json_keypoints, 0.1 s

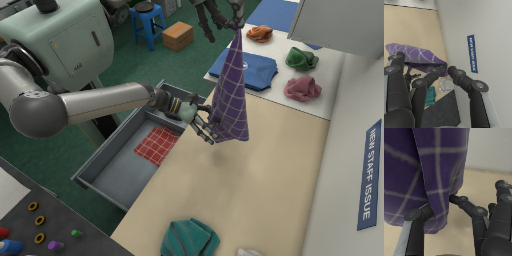R 652 63 984, 86 33 -39, 36 -93 1, 1, tips 0 -11 144, 23 86 141, 0 8 145, -23 84 142. L 674 81 1345, 63 22 -74, 77 -26 58, 0, tips 0 8 146, 23 -81 144, 0 -8 148, -23 -78 145. Base. Camera 835 -377 1592, -32 49 -81, 86 50 -4
{"right": {"points": [549.4, 22.6, 1031.1, 648.5, 72.3, 983.9, 656.1, 52.8, 984.0], "thumb": [0.0, -10.8, 143.7], "index": [23.0, 86.5, 140.8], "middle": [0.0, 7.9, 144.9], "ring": [-23.0, 84.3, 141.9]}, "left": {"points": [598.3, 54.4, 1434.5, 681.6, 78.3, 1350.9, 666.1, 83.6, 1339.4], "thumb": [0.0, 8.4, 145.7], "index": [23.0, -81.0, 144.3], "middle": [0.0, -7.5, 148.2], "ring": [-23.0, -77.8, 145.2]}, "base": [0.0, 0.0, 0.000]}

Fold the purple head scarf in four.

{"right": {"points": [549.4, 22.6, 1031.1, 647.9, 73.6, 983.9, 656.6, 51.5, 984.1], "thumb": [0.0, -11.8, 144.7], "index": [23.0, 94.4, 135.8], "middle": [0.0, 9.9, 145.9], "ring": [-23.0, 94.3, 135.9]}, "left": {"points": [598.3, 54.5, 1434.6, 681.6, 78.5, 1351.0, 666.1, 83.7, 1339.5], "thumb": [0.0, -18.5, 129.7], "middle": [0.0, 32.3, 120.7], "ring": [-23.0, -77.7, 145.2]}, "base": [0.1, 0.0, 0.000]}
